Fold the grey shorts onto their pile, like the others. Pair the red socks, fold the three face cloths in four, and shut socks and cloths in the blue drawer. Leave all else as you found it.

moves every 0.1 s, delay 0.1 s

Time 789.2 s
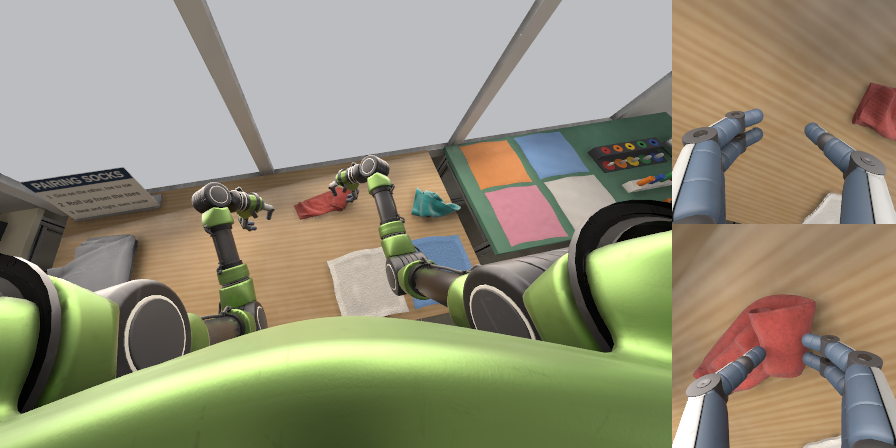C566 R505704374486599504595515474040t500471646i512528646m488528646e546652282 L428690340499600500585501553045t500532645i512469646m488469646e439656251 E495566

R503512499502500507500
R501511499502500507500
R501509499
R501504499501500503500
R500501499
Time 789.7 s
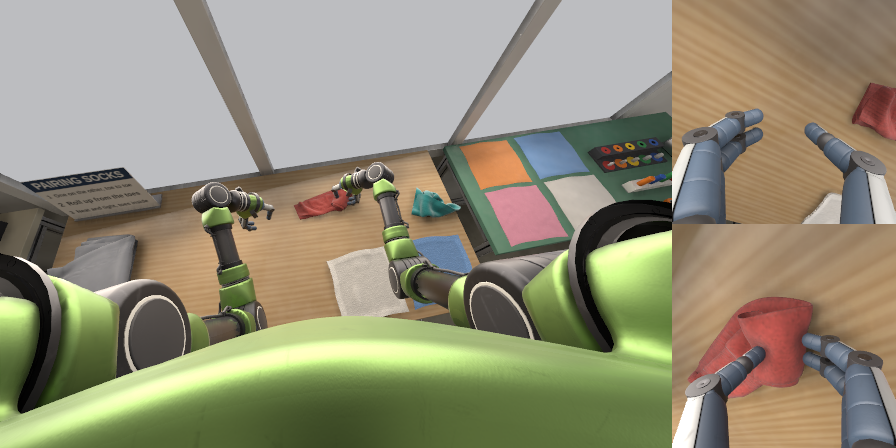C566 R506709374478597507593523473040t500471646i512528646m488528646e548653280 L428690340499600500585501553045t500532645i512469646m488469646e439656251 E495566

hold
hold
hold
R498500499498500492500t500505500i500496501m500497501
R496500500496500484500m500496501
R494498501494500478500t500505500i500495500m500495500
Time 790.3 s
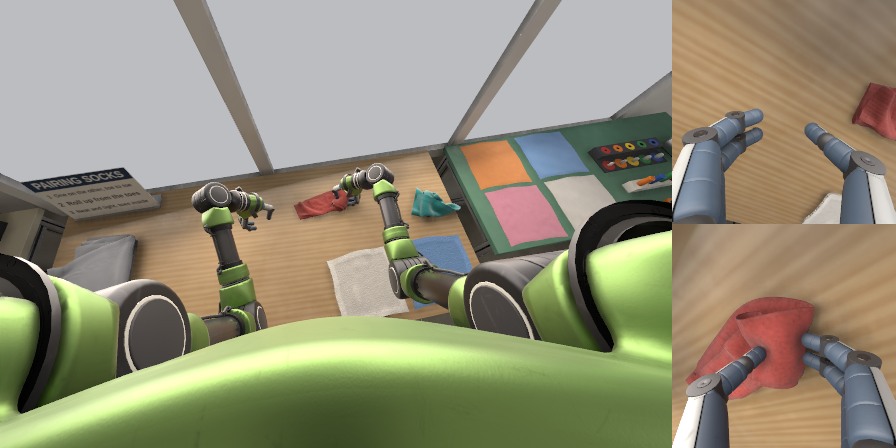C566 R506709374480598506594521473037t500473646i512527647m488527647e547653280 L428690340499600500585501553045t500532645i512469646m488469646e439656251 E495566

R493496501493500476500t500505500i500494500m500494500
R493494501493500475500t500506500i500494500m500494500
R493494501493500475500i500494500m500494500
R494495501493500474500t500506500i500494500m500494500
R494496501493500475500t500506500i500494500m500494500
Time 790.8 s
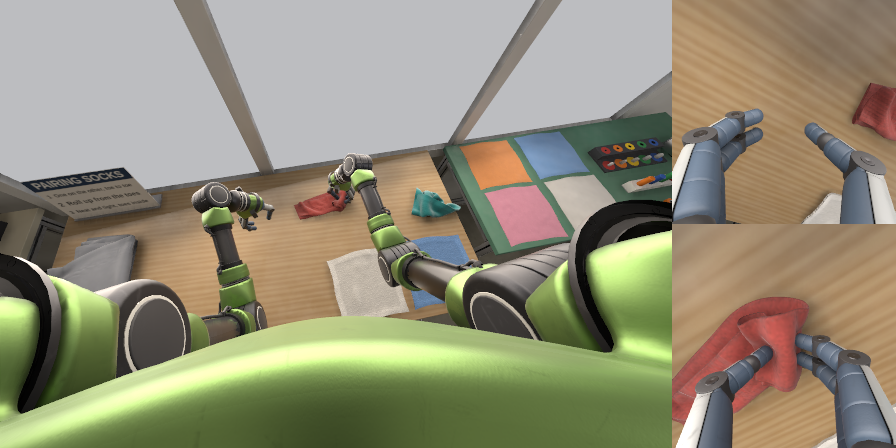C566 R504708375514599496595486473023t500480646i512519647m488519647e541649289 L428690340499600500585501553045t500532645i512469646m488469646e440656251 E495566

R493496501493500475500t500506500i500494500m500494500
R493497501493500475500t500506499i500493499m500493499
R494497501494500479500t500506499i500493499m500493499
R495498500496500483500t500506499i500493499m500493499
R497499500498500490500t500501499i500493499m500493499
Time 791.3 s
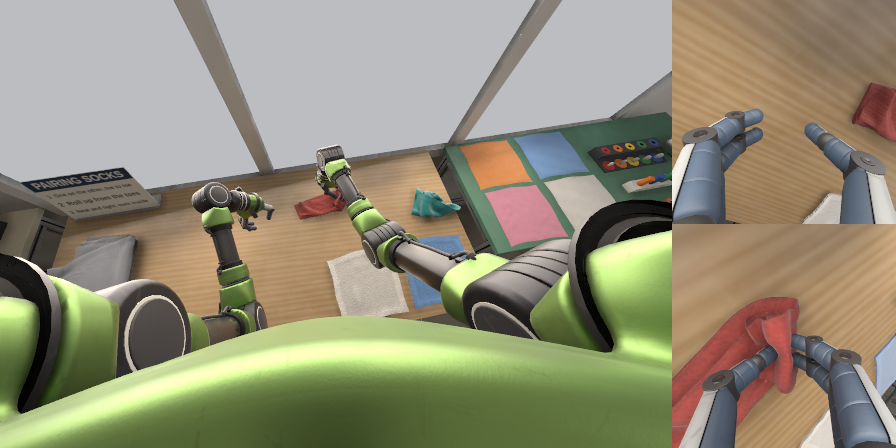C566 R502706375546588487585453476011t500485646i512513648m488513647e530642300 L428690340499600500585501553045t500532645i512469646m488469646e440656251 E495566

R498500499t500501499i500492499m500493499
Ri500492499m500492499
R499500500i500492499m500492499
Rt500502499i500491498m500491498
Ri500495498m500495498
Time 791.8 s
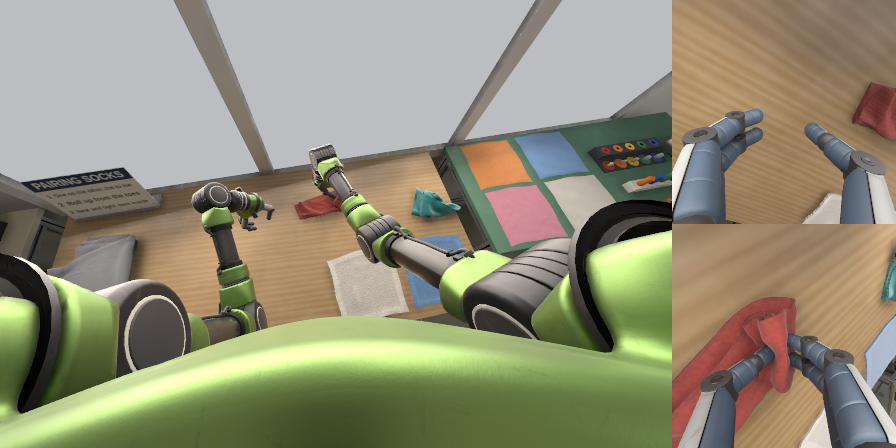C566 R501706375551585486581447477010t500482646i512508649m488509649e526639303 L428690340499600500585501553045t500532645i512469646m488469646e440656251 E495566

Rt500507498i500493497m500493497
Rt500509498i500493497
R501500499i500493497m500493497
Rt500508497
hold
R500499499t500509496i500491496m500492496
R498496500499497496500t500512496i500489495m500490495
R495493500498494493500
R493491501497491490500m500490496
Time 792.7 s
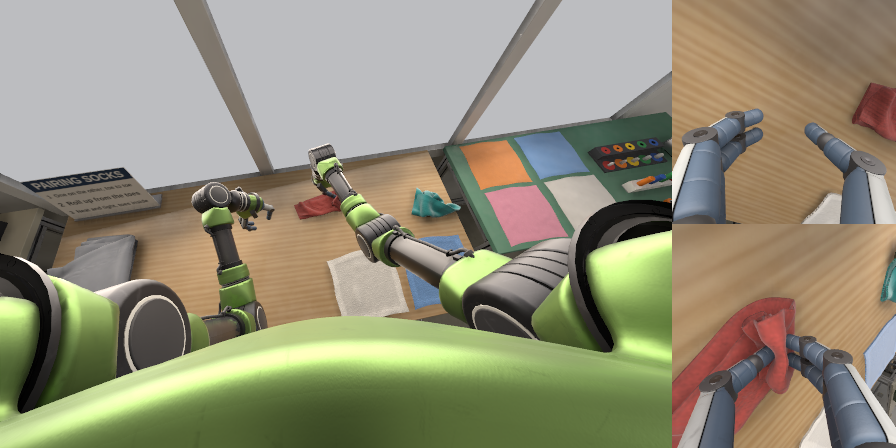C566 R500706376554583486580444479008t500482646i512508648m488508648e525638304 L428690340499600500585501553045t500532645i512469646m488469646e439656251 E495566

R492491500497489489500
R492491501498488489500
R491492499499487490500
R491494500499487491500
R489497499500486493500
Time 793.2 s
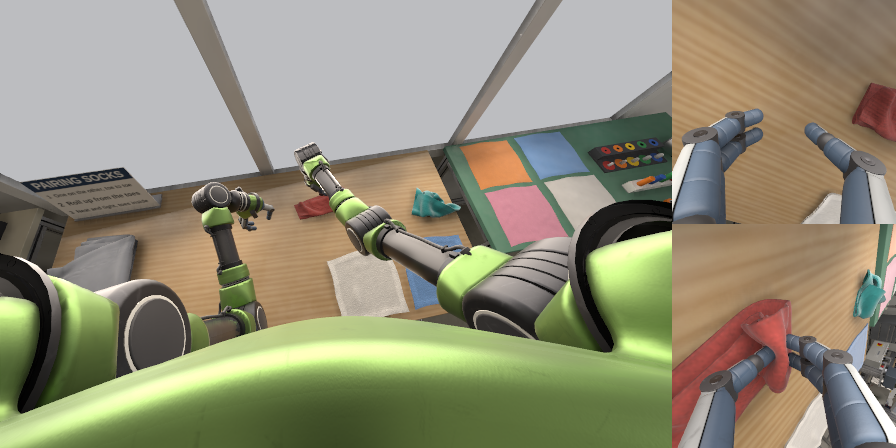C566 R498703376566575493574434492008t500483646i512508648m488508648e520634306 L428690339499600500585501553045t500532645i512469646m488469646e440656251 E495566

R488499499500486494500
R488502498500485495500
R487505498500485497500
R488507497500485499500
R491506498500489500500
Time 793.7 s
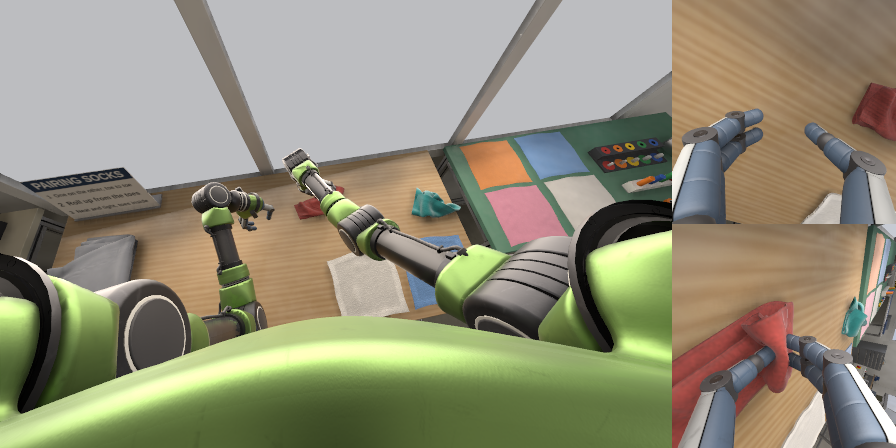C566 R493703376572569507569428507008t500483646i512508648m488508648e515632306 L428690339499600500585501553045t500532645i512469646m488469646e440656251 E495566

hold
R499501499
hold
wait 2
R499500498499498508500
R497501497497496516500t500505497i500497497m500497497
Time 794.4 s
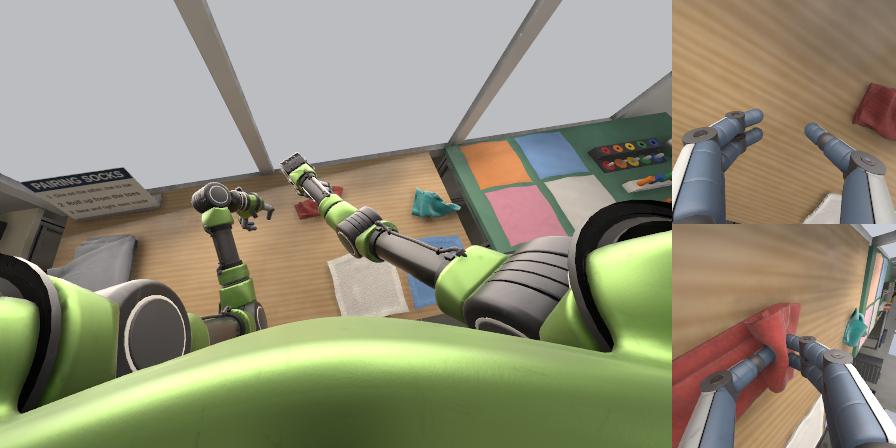C566 R491705376571569512568428512008t500483646i512508648m488508648e514633304 L428690340499600500585501553045t500532645i512469646m488469646e440656251 E495566

R496501497496496522500t500495499i500511499m500511499
R496499498496497524500t500488500i500518499m500518499
R495498498495499524500t500487500i500520499m500520499
R495498498495500524500m500514500
R495498498495500524500t500497500i500507500m500507500
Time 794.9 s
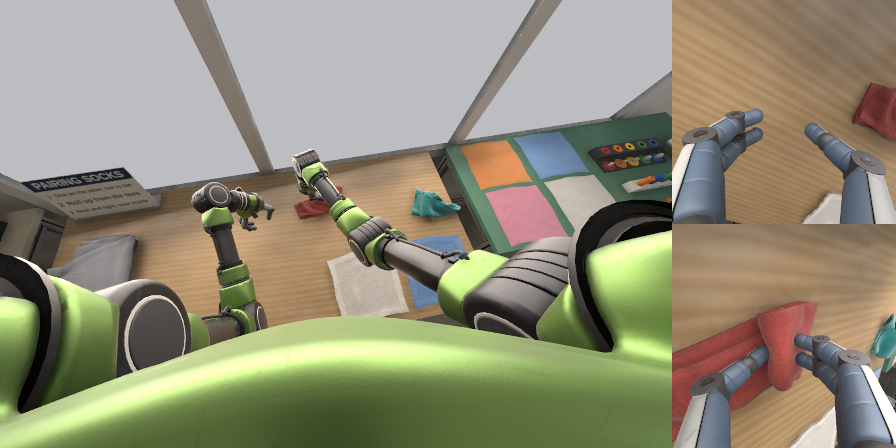C566 R488705376550586511584449518033t500473646i512523647m488523646e522639300 L428690340499600500585501553045t500532645i512469646m488469646e440656251 E495566

R496498498495500525500i500502500m500502500
R497498498495500525500
R497497498494500525500
R498496499494500524500
R499495499495500524500
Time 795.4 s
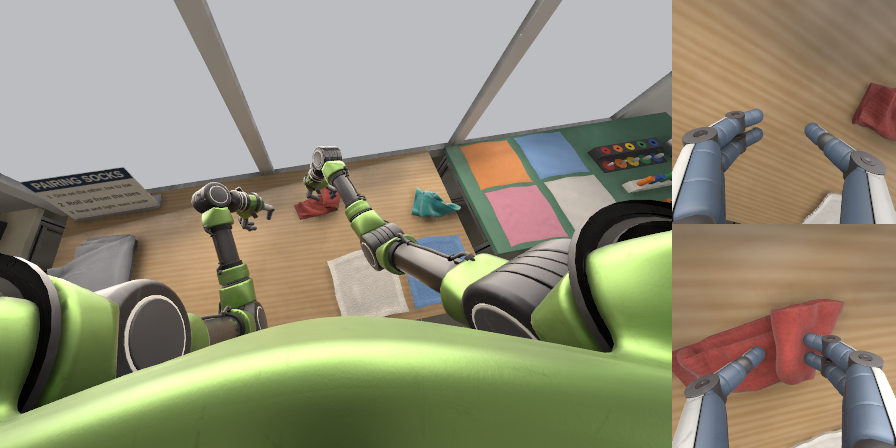C566 R485705375514599503597485521043t500470646i512529647m488529646e531643298 L428690340499600500585501553045t500532645i512469646m488469646e440656251 E495566

R501495499495500524500
R502494499495500523500
R502495500496500517500
R502497500
hold
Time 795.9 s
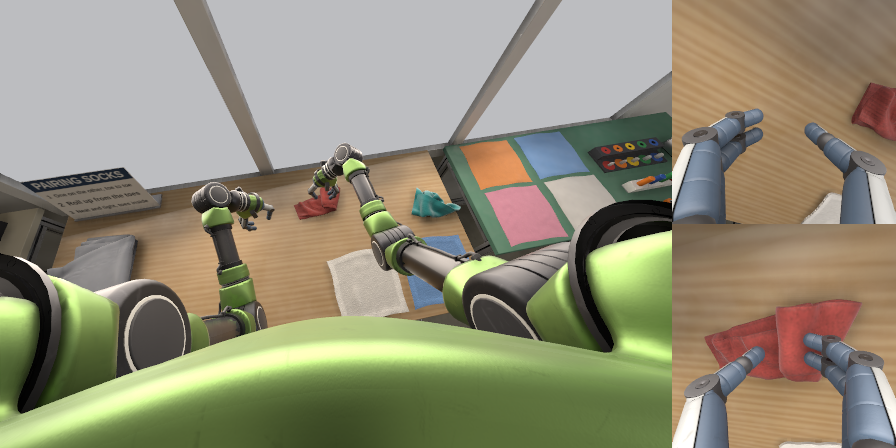C566 R484703375484599497596516521043t500470646i512529647m488529646e537644298 L428690340499600500585501553045t500532645i512469646m488469646e439656251 E495566

hold
hold
hold
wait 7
R499494499501503500500t500496500i500503500m500503500 L499497489
R500490499501505500500t500494500i500505500m500505500 L498494479500499499500
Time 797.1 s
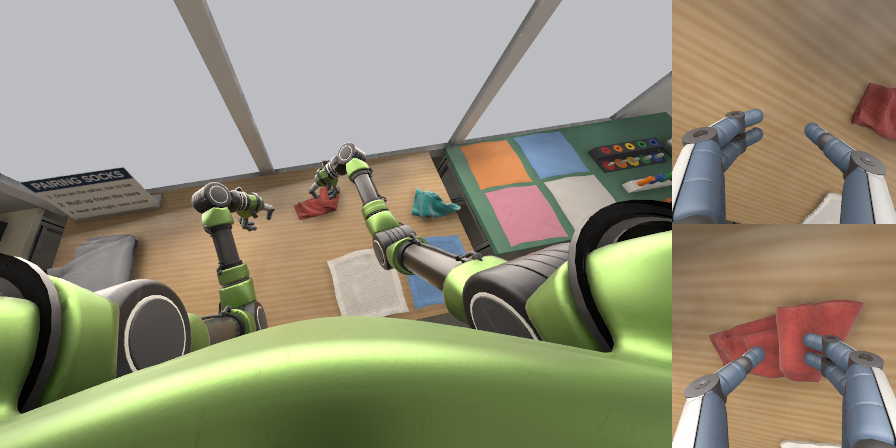C566 R484703375483598496596517521043t500470646i512529647m488529646e537644298 L428690340499600500585501553045t500532645i512469646m488469646e440656250 E495566

R506490498501508499500t500495500 L498492470
R514494496500509497500 L497491467
R520498495500510496500 L498491467
R523501495501511496500 L497492467
R524505498501513498500 L498492468
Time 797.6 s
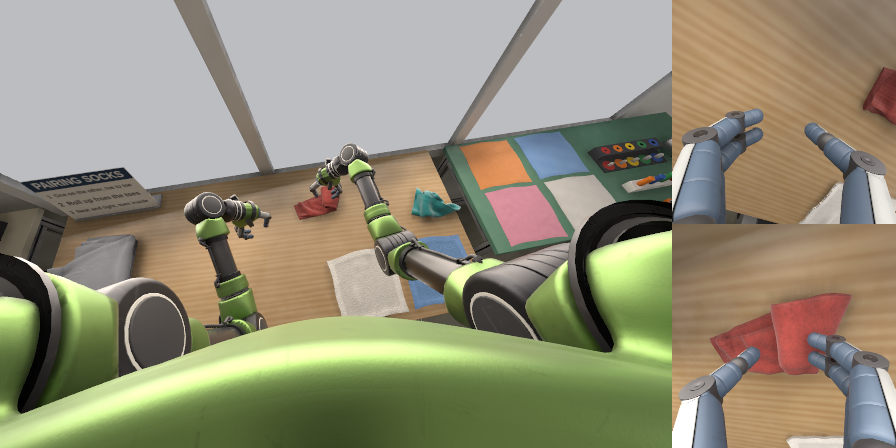C566 R488701374486599499598514510052t500465646i512534647m488534646e540647293 L427687328500600500585500553045t500532645i512469646m488469646e443656241 E495566

R523509500500515501500 L497492468
R518513501500512504500 L497491467
R511515500500507506500 L497491467
R504516500501503508500 L498491467
R502515500501501508500 L498492469
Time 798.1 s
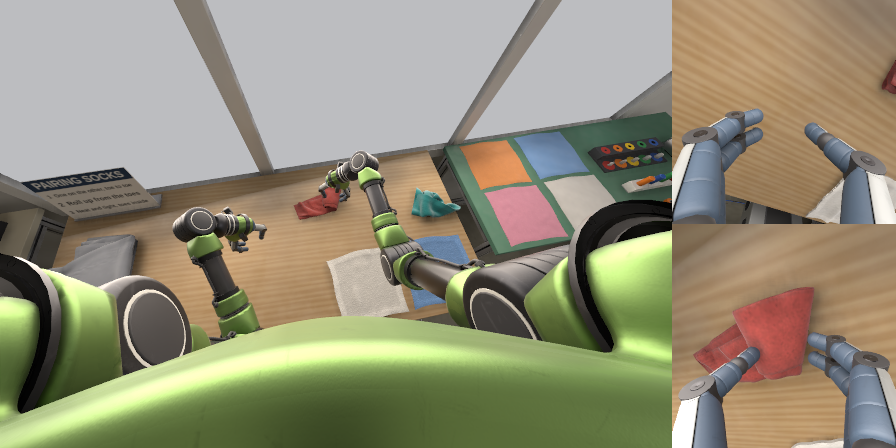C566 R495704374484599501599516495053t500465646i512534647m488534646e543649289 L425684317500600500584500554045t500532645i512469646m488469646e447655234 E495566

R500511499501500507500 L498495477
L499497487
hold
R500500500500500500500
hold
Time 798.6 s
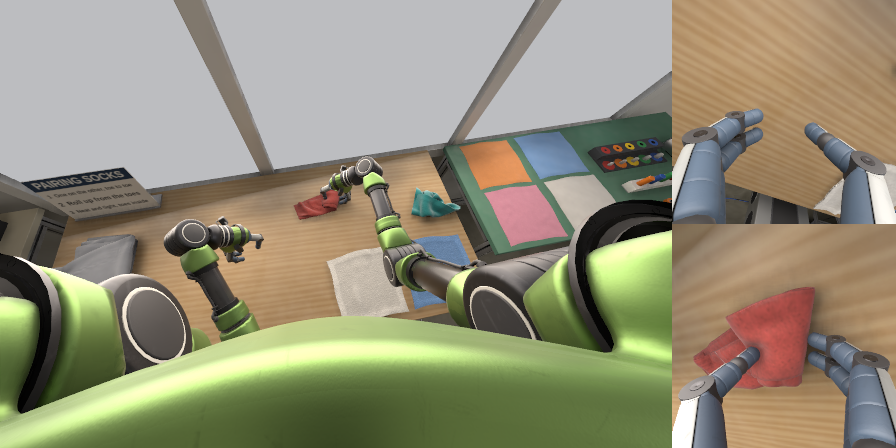C566 R495708375475597502597525495053t500464645i512534647m488534646e544650288 L425682309500600500584500553045t500532645i512469646m488469646e451654229 E495566

hold
hold
hold
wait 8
R497500499499499493500t500505500i500495500m500495500
R493499500499499486500
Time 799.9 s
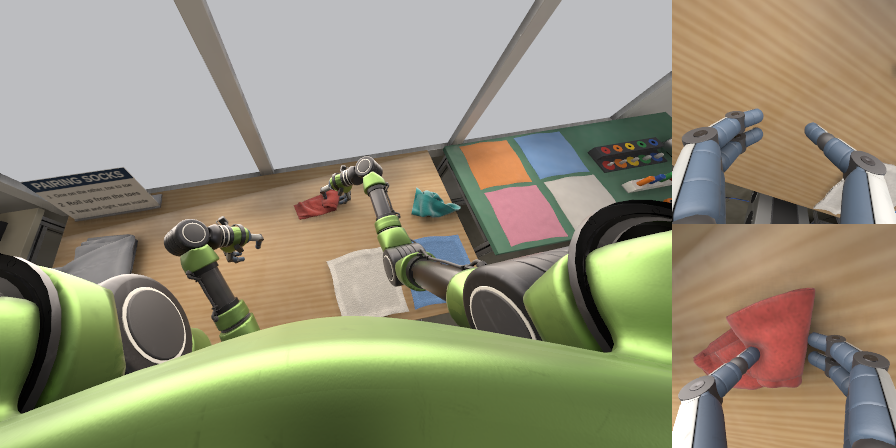C566 R495709375477597502597523495051t500465646i512533647m488533646e544650289 L425682309500600500585500553045t500532645i512469646m488469646e451654229 E495566

R491497500498499480500t500505500i500495500
R491495500499500477500t500505500i500495500m500495500
R492494500499500475500t500505500i500495500m500495500
R493494500499500475500t500505500i500495500m500495500
R493495500499500475500t500505500i500495500m500495500
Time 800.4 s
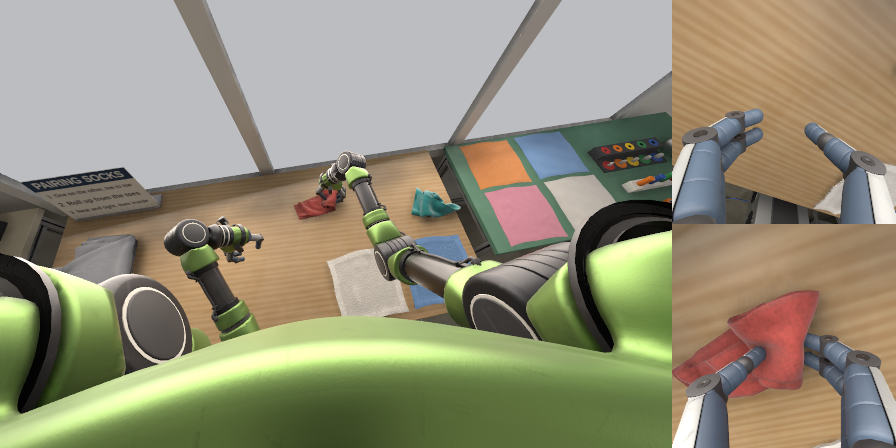C566 R493707375504600500600496495037t500472645i512526647m488526646e538647292 L425682309500600500585500553045t500532645i512469646m488469646e451654229 E495566

R493496500499500475500t500505500i500495500m500495500
R492496499499500475500t500505500i500495500m500495500
R492496499499500475500t500505500i500495500m500495500
R492497499499500476500t500504500i500495500m500495500
R493498500499500478500t500504500i500495500m500495500
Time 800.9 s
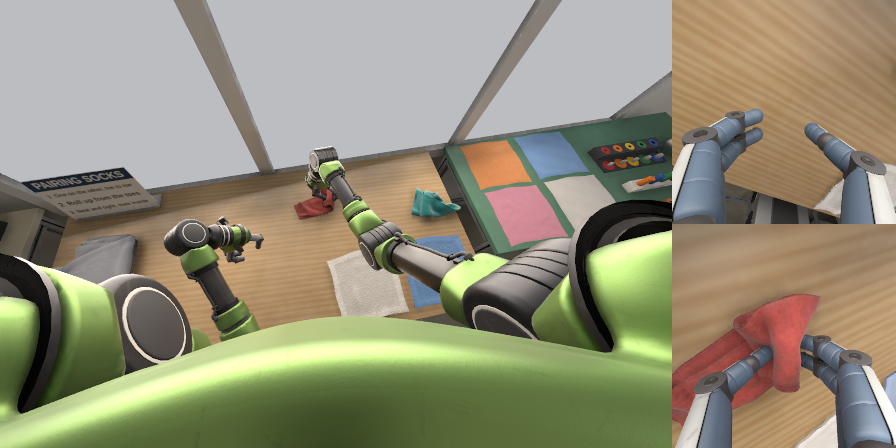C566 R490706375541591497591459496022t500480645i512519647m488519647e526640300 L425682309500600500585500553045t500532645i512469646m488469646e451654229 E495566

R495499500500500485500t500504500i500494500m500495500
R497500499500500492500t500504500i500494500m500495500
R498500499t500504500i500494500m500495500
R499501499t500505500i500494499m500494499
Rt500505500i500493499m500494499
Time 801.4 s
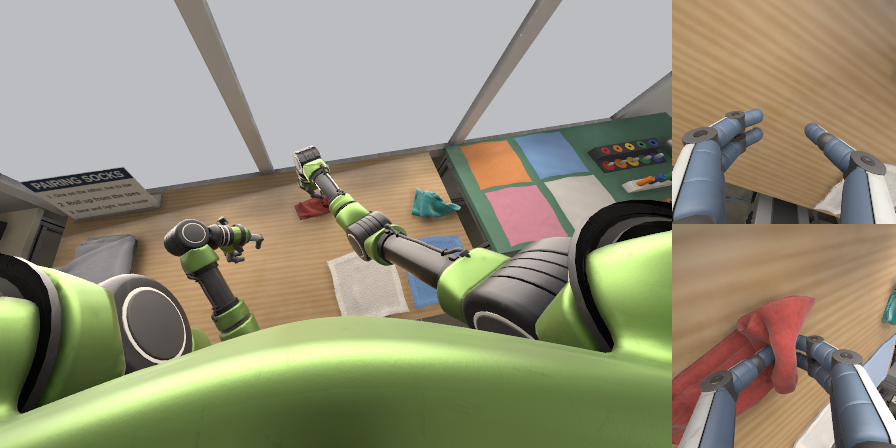C566 R489705375553585497585447496012t500484646i512513647m488514647e520636304 L425682309500600500585500553045t500532645i512469646m488469646e451654229 E495566

Rt500506500i500493499m500494499
Rt500501499i500493499m500494499
Ri500492499m500493499
Rt500501499i500497499m500493499
Rm500493499
Rt500502499m500492499
Rm500492498
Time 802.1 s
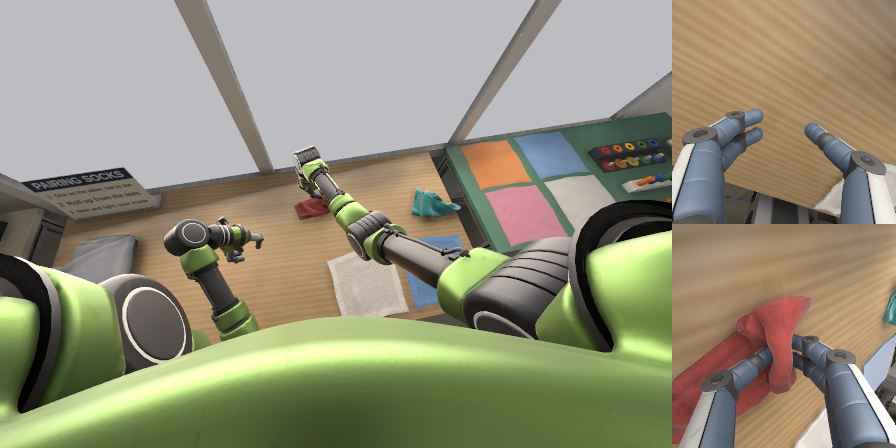C566 R489706375553585497585447496010t500483646i512511648m488510648e520636304 L425682309500600500584500553045t500532645i512469646m488469646e451654229 E495566

Rt500504499i500495498m500495498
Rt500507498i500493497m500494497
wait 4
R500499499500499499500
R498496499500497496500t500509497i500492497m500491496
R496493500500494492500t500510496i500491497m500490496
R493490500501491490500
R492490499501489489500t500510496i500491496
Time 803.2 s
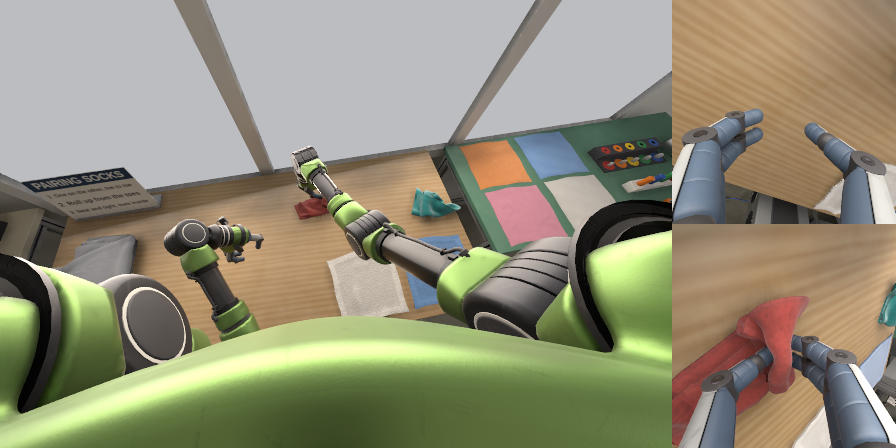C566 R488705375557582499582443499008t500484646i512509647m488509648e517634305 L425682309500600500584500553045t500532645i512469646m488469646e451654229 E495566

R491491497501488489500
R490492496501487490500
R489494495501487491500
R488497494501486493500
R487499494501486494500
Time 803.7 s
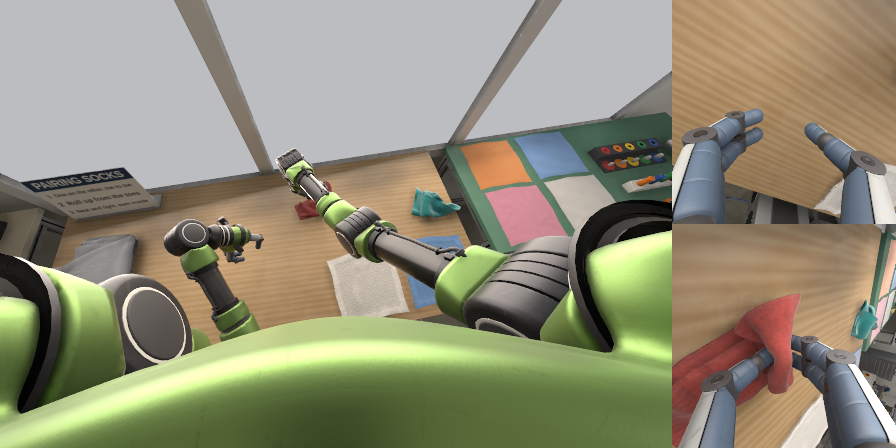C566 R484701374567573511572432512007t500484645i512509647m488509648e512632304 L425682309500600500585500553045t500532645i512469646m488469646e451654229 E495566

R486502493501485496500
R485506492501485497500
R486508492501485499500
R490507494500489500500
hold
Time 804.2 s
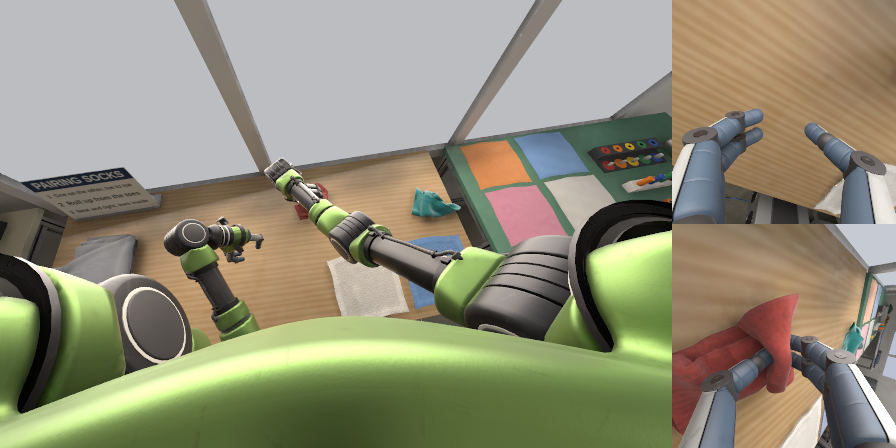C566 R478703373567569526565428525007t500484645i512509647m488509648e509633300 L425682309500600500584500553045t500532645i512469646m488469646e451654229 E495566

R499501498
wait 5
R502499499
hold
hold
hold
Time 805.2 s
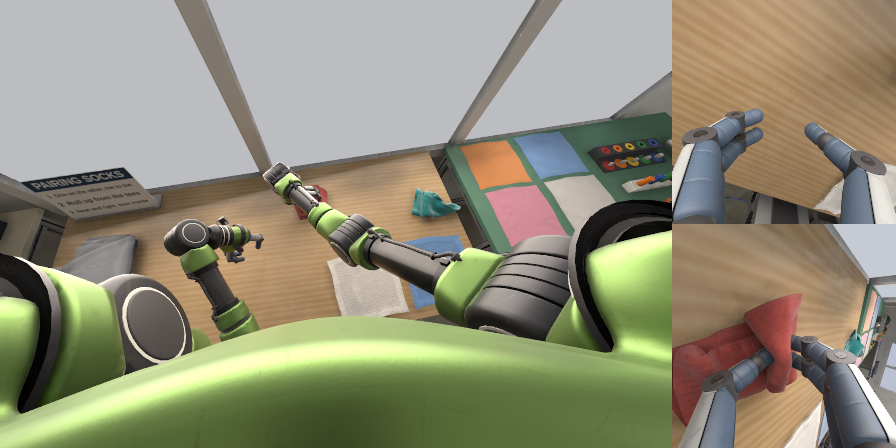C566 R477704372566570528564428527007t500484645i512509647m488509648e509633300 L425682309500600500584500553045t500532645i512469646m488469646e451654229 E495566

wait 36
R498500498498501507500
R495500497495501514500t500506498i500496498m500495497
R493499497492501520500t500494500i500510500m500509499
R493498497491501522500t500483500i500520500m500522499
R494498497490501523500t500482500i500521500m500524500
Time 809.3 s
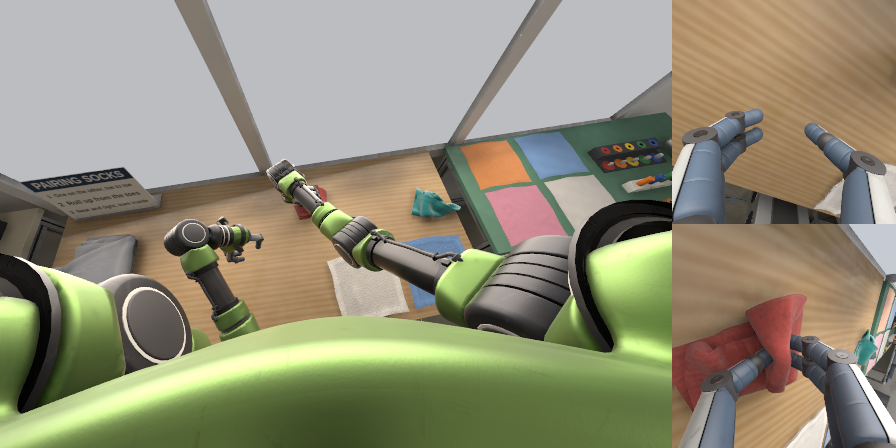C566 R476704371558578524572437530011t500483646i512511647m488510647e512635299 L425682309500600500584500553045t500532645i512469646m488469646e451654229 E495566

R493498496491500523500t500485499i500518499m500519499
R493498496491500523500t500494500m500509500
R493497496491500523500i500505500
R494497496490500523500i500501500
R495496497490500524500
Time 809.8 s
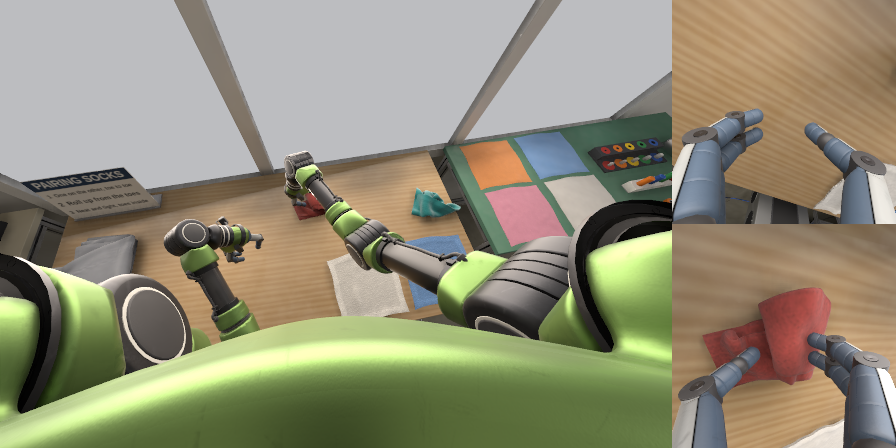C566 R471704370527596511589471536053t500464646i512534646m488535647e522640299 L425682309500600500584500553045t500532645i512469646m488469646e451654229 E495566

R495496497490500524500m500499500
R496496497491500523500
R496495497492500521500
R497495498493500519500
R499496498494500515500
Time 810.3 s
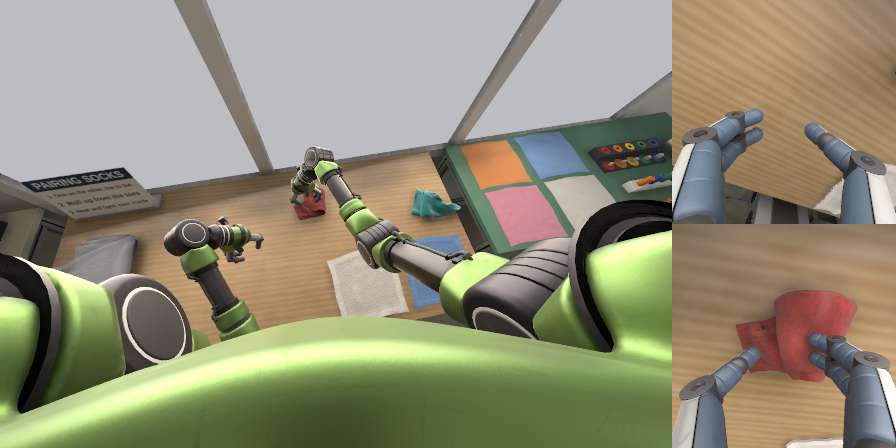C566 R468703368496600499593504538053t500465646i512534646m488534647e528641300 L425682309500600500584500553045t500532645i512469646m488469646e451654229 E495566

R500497499496500510500
hold
R500499499499500503500
hold
hold
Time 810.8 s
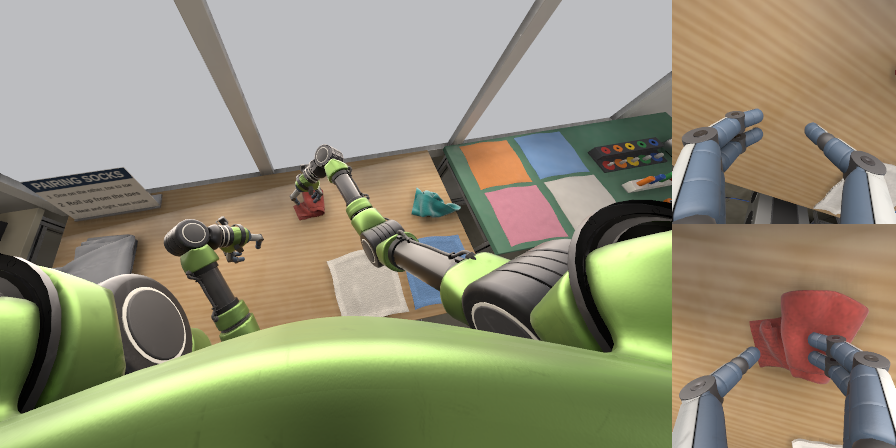C566 R467702368484599494591517537053t500465646i512534646m488534647e529641300 L425682309500600500584500553045t500532645i512469646m488469646e451654229 E495566

hold
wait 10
R500495499500502499500t500498500i500502501m500502500
R501491499500504498500t500496500i500504501m500504500
R508491500500506496500i500504500
R517495500501506496500
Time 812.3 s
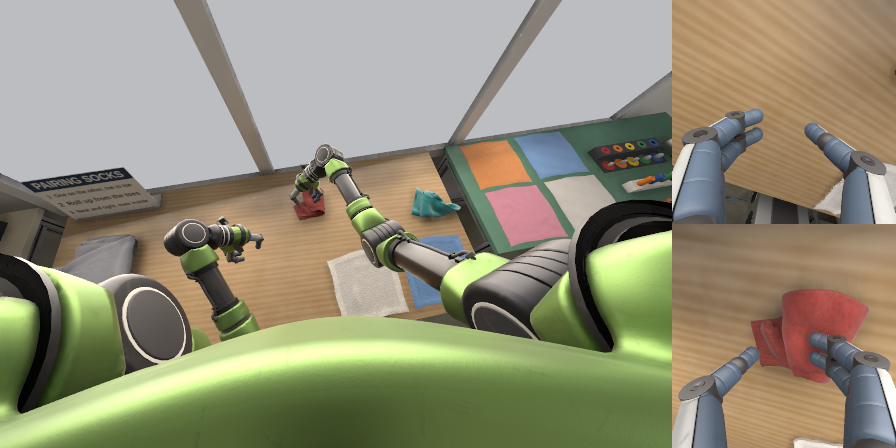C566 R467700368485599494592516535057t500462646i512537647m488537647e530642300 L425682309500600500584500553045t500532645i512469646m488469646e451654229 E495566

R524499500501506496500
R527501501501506496500
R528505503501507498500
R526509505500508500500
R519514504499506504500
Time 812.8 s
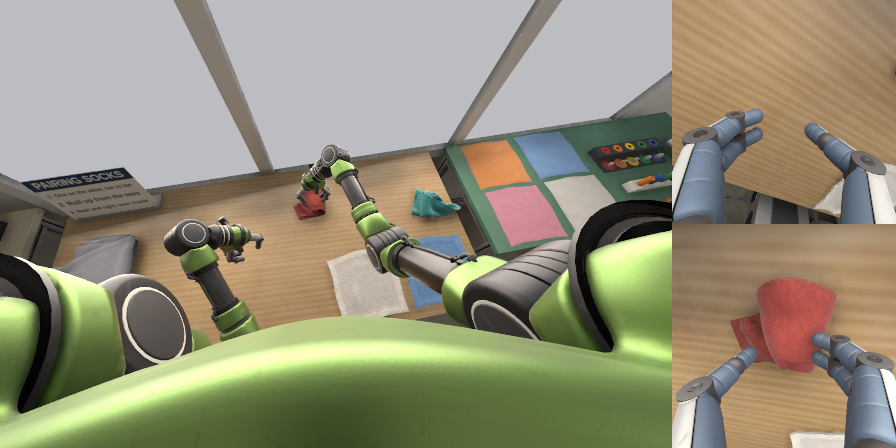C566 R476700369489599496595511528060t500461646i512538647m488538647e533644297 L425682309500600500584500553045t500532645i512469646m488469646e451654229 E495566

R511516502498503507500
R505517501498501509500
R502517500498500510500
R501512500
hold
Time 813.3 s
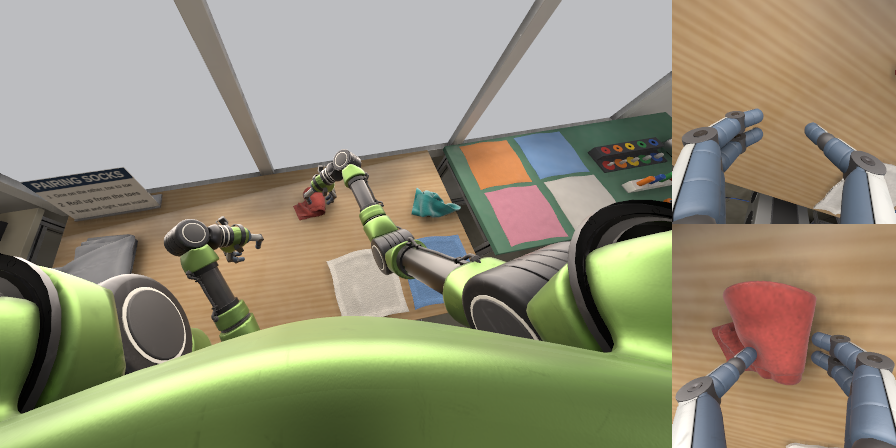C566 R480707370480598495595520522060t500461646i512538647m488538647e537645296 L425682309500600500584500553045t500532645i512469646m488469646e451654229 E495566

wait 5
R500500499
hold
hold
hold
R498500498502501496500t500502500i500498500m500498500
R496500498503501491500t500505500i500495500m500495500
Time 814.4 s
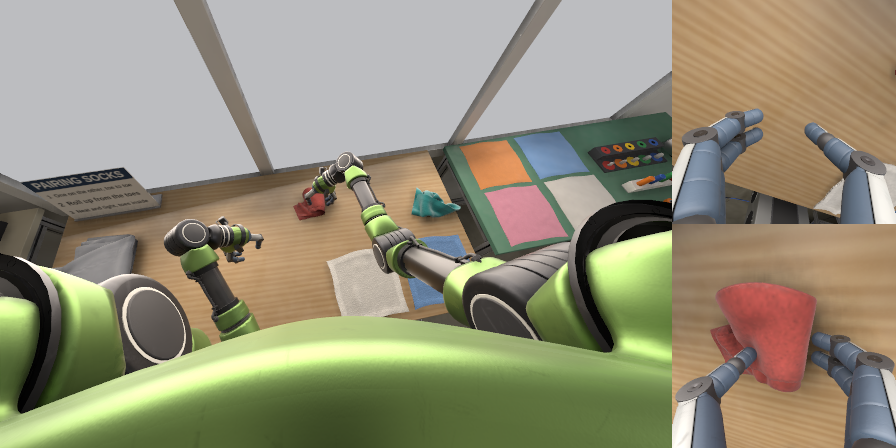C566 R480708370477597494595524522061t500461646i512538647m488538647e537645297 L425682309500600500584500553045t500532645i512469646m488469646e451654229 E495566

R494498497504500486500
R494496497504500482500t500505500i500495500m500494500
R494494498505500479500t500505500i500495500m500494500
R494494498506500477500t500505500i500495500m500494500
R493494498506500476500t500505500i500495500m500494500
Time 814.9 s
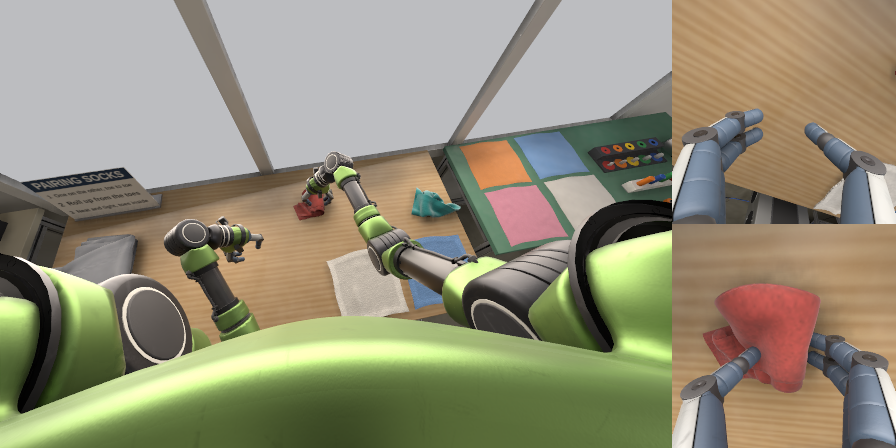C566 R478708370499600499597502523047t500467646i512532647m488530647e532644296 L425682309500600500584500553045t500532645i512469646m488469646e451654229 E495566

R493494497506500476500t500505500i500495500m500494500
R493494497506500476500t500506500i500495500m500494500
R493495497506500476500t500506500i500495500m500494500
R493496497506500478500t500506500i500495500m500494500
R493497498505500480500t500506500i500495500m500494500
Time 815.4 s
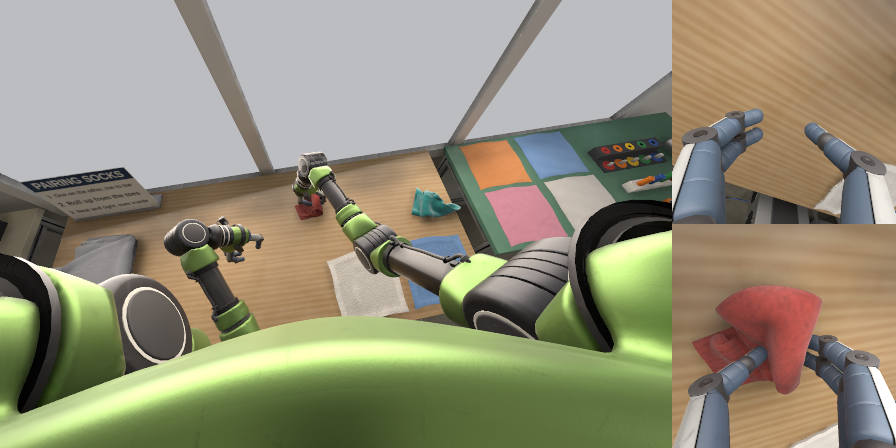C566 R476706369528596507593471522034t500474646i512526647m488523647e524642297 L425682309500600500585500553045t500532645i512469646m488469646e451654229 E495566

R494498498504500483500t500506500i500494500m500493500
R495499498504500486500t500506500i500494500m500493500
R496499498503500491500t500506500i500494500m500493499
R498500498t500506500i500494500m500492499
R498500499t500507499i500494499m500492499
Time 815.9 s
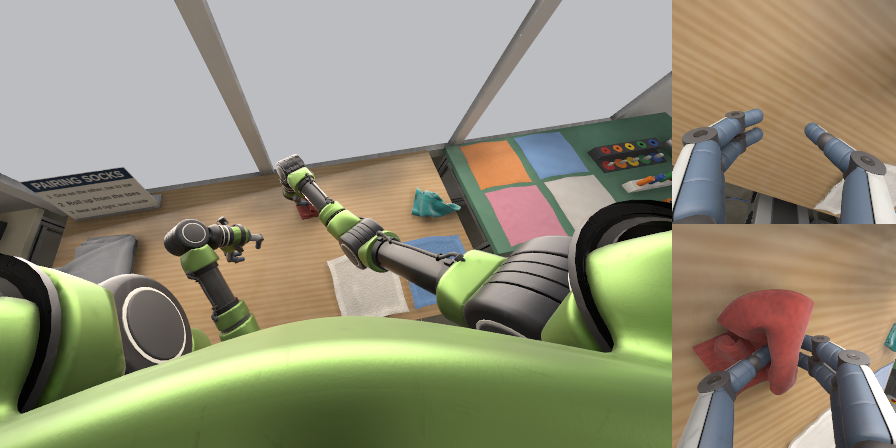C566 R474705369551585512583448519018t500481646i512518647m488515648e515636299 L425682309500600500585500553045t500532645i512469646m488469646e451654229 E495566

R499501498t500503499i500493499
R499501499i500493499m500492499
R499501499m500496499
Ri500493499m500497498
Ri500493499
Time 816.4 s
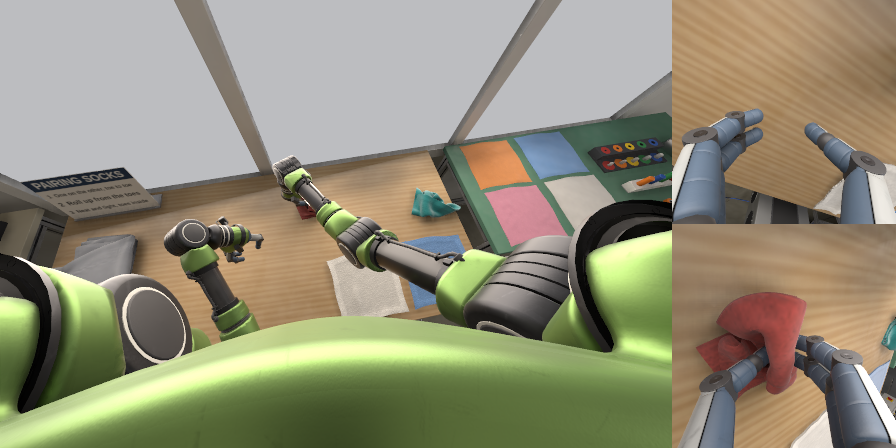C566 R473705369551585513583447519015t500481647i512514647m488512648e514636299 L425682309500600500584500553045t500532645i512469646m488469646e451654229 E495566

Ri500493499
Ri500492499
Rt500506498i500495498m500495498
Rt500508497i500494497m500493498
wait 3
R500497498500499497500t500510497i500492497m500492497
R498494498501498494500t500512496i500491496m500491496
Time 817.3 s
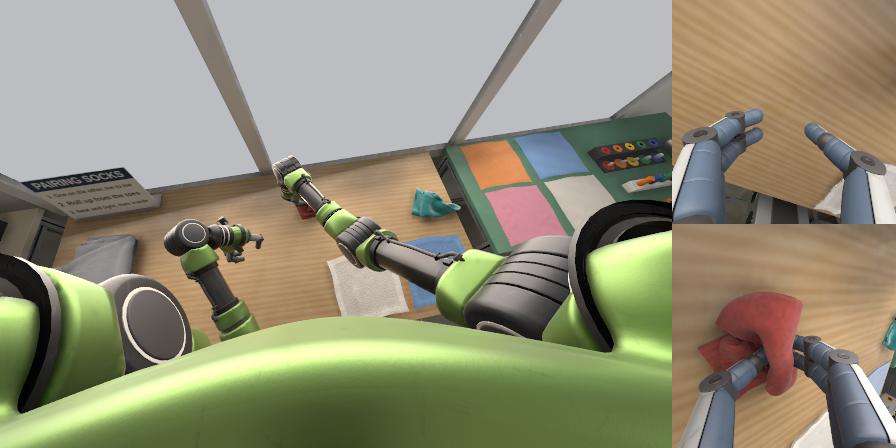C566 R473705369552585513583447519013t500482646i512511647m488511648e514636299 L425682309500600500585500553045t500532645i512469646m488469646e451654229 E495566

R497491498502498491500
R496490498502498490500
R495490497502497490500
R495490497502496490500
R494491496503495491500
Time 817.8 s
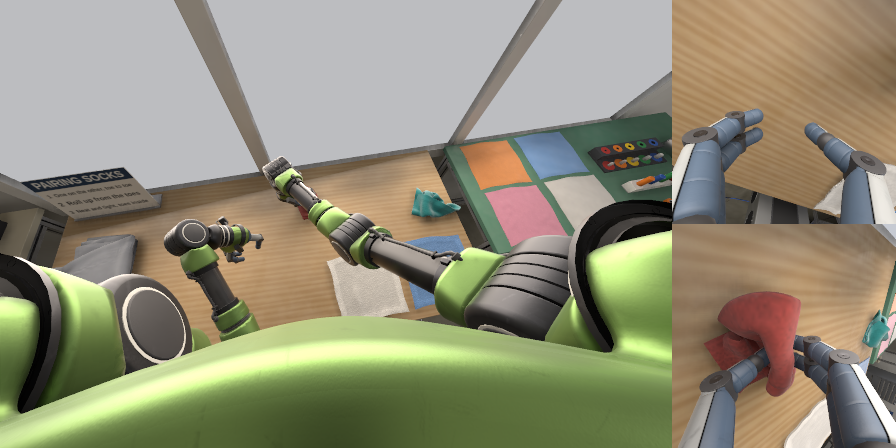C566 R472702368561578516575437521012t500483646i512511647m488511647e510633300 L425682309500600500585500553045t500532645i512469646m488469646e451654229 E495566

R494493496503495491500
R492495495503494492500
R489498494503493493500
R487502492502492494500
R484506491502491496500
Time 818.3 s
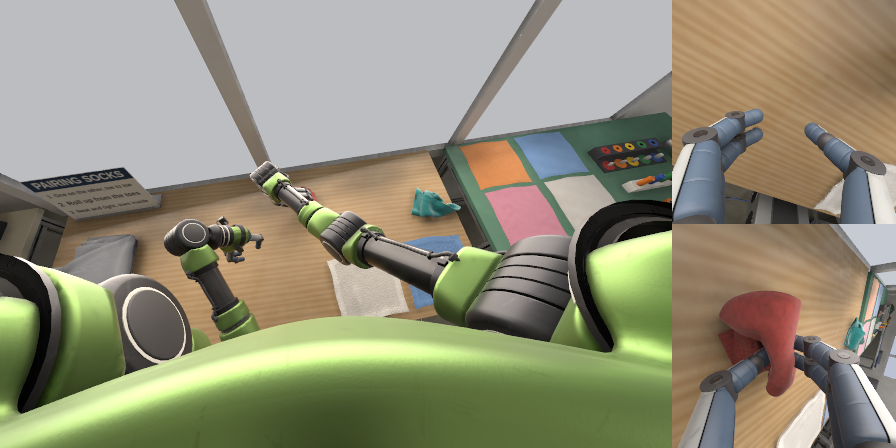C566 R468700367568569525564428524011t500483646i512511647m488511647e503629299 L425682309500600500584500553045t500532645i512469646m488469646e451654229 E495566

R482509490501492497500
R482511489501492499500
R487508492
hold
hold
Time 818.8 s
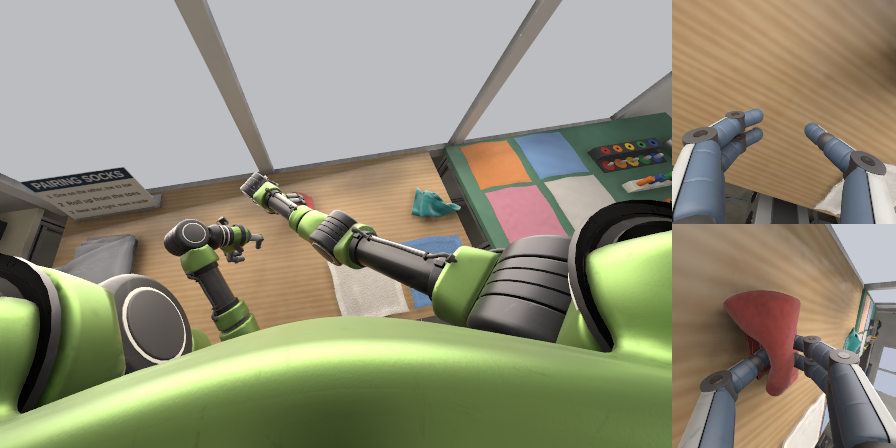C566 R462704364567567532560426529011t500483646i512511647m488511647e498626299 L425682309500600500584500553045t500532645i512469646m488469646e451654229 E495566

R500500499
hold
hold
hold
hold
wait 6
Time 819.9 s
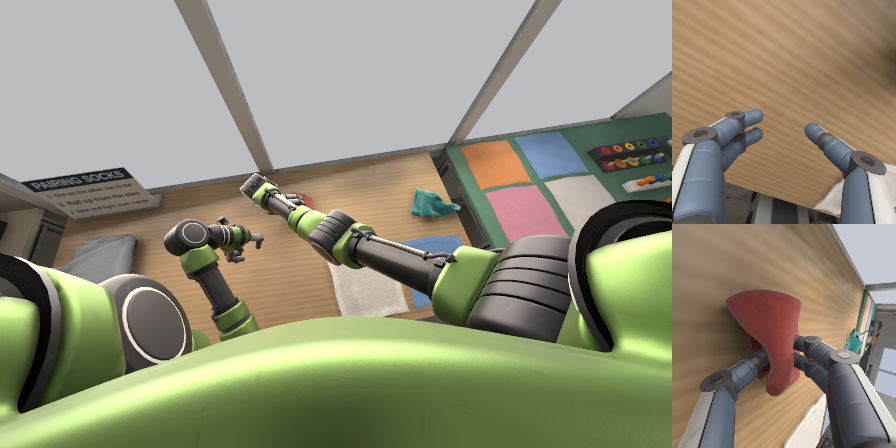C566 R461704364567567532560426529011t500483646i512511647m488511647e498625299 L425682309500600500584500553045t500532645i512469646m488469646e451654229 E495566

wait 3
R501499499499500501500
R498499498497500507500t500507497i500495498m500495498
R496500497494501513500t500496499i500507499m500507499
R494498496491501519500t500484500i500520500m500520500
R494496496490501521500t500482500i500521500m500521500
R493495496489500523500t500484499i500519499m500519499
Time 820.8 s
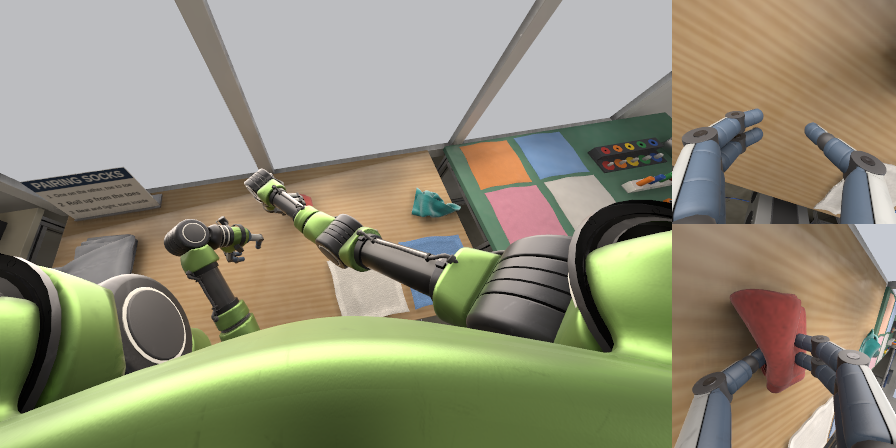C566 R459704363557578527570437534033t500473646i512523647m488523647e502629298 L425682309500600500584500553045t500532645i512469646m488469646e451654229 E495566

R493496496489500523500t500493499i500509499m500509499
R493496496489500523500t500498500i500503500
R493497497490500522500
R493497497490500522500
R493496498490500522500t500501500m500499500
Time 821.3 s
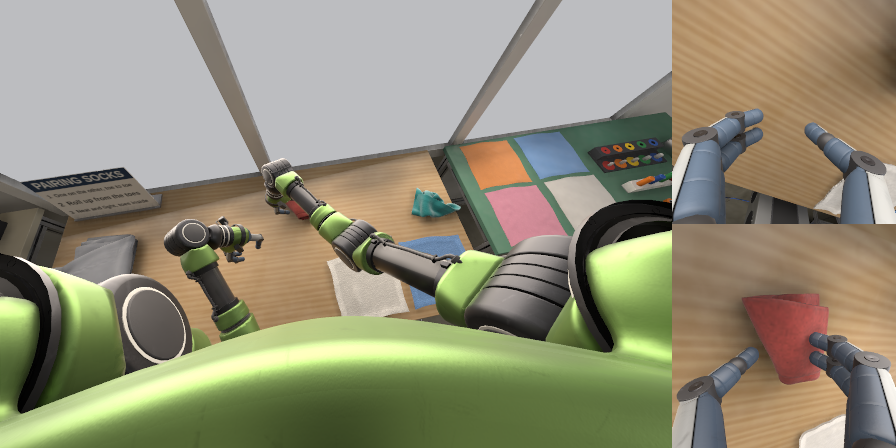C566 R455703361526596512586471541055t500463645i512535647m488536646e513637297 L425682309500600500585500553045t500532645i512469646m488469646e451654229 E495566

R493496497489500523500
R494495498489500523500
R496496498490500521500
R497496498492500519500
R498497498494500514500
